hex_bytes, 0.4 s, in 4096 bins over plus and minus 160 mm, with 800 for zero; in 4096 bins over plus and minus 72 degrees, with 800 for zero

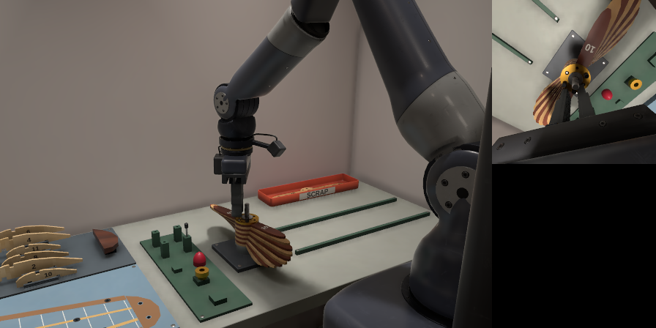R -19 377 886, 0 100 0, -9 0 -100, 15. Base. Camera 476, 0 30 95, 100 0 0

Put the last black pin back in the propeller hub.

7A181A666800800800DD8800800800
